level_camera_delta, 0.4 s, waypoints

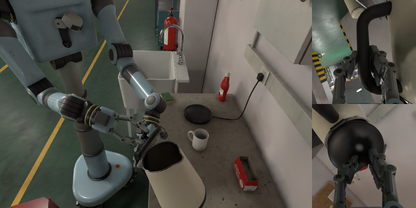R -34 431 387, 93 19 -32, 37 -59 72, 20. L -55 599 403, -23 55 -80, 72 -45 -52, 20. Camera 894, 0 63 78, 100 0 0

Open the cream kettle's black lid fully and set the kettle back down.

R479504515480503474480 L501497500498499496480
